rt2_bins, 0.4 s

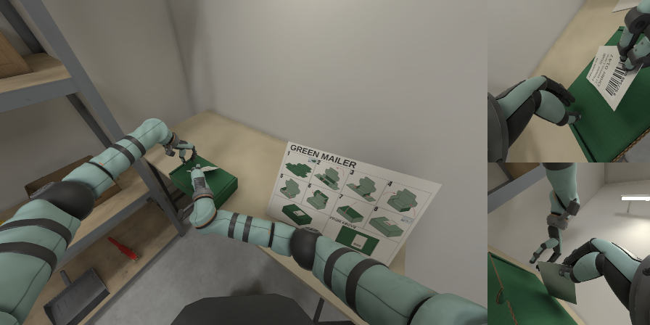R 555 152 147, 82 21 -52, 52 7 85, 0, tips 13 35 104, 18 44 105, 4 43 105. L 648 207 118, -9 8 -99, -72 69 12, 21, tips 13 -23 105, 18 -55 105, 4 -56 105. Base. Head -3 39. Camera 134 -2 612, 71 -4 -71, -5 -100 1

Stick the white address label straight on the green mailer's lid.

0 115 124 104 144 132 128 255 128 128 128 128 128 128 128 128 128 128 128 128 128 128 128 192 128 128 128 128 128 128 128 128 128 128 128 128 128 128
